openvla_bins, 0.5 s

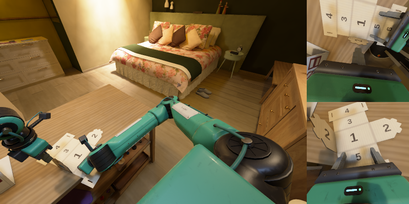R -312 270 553, -64 36 68, 42 -58 70, 78. L -403 217 442, 0 77 64, 95 20 -24, 0. Base. Camera 578, 0 -77 -64

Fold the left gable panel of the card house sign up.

128 127 128 128 128 128 181 158 67 199 128 128 128 0 128 128 128
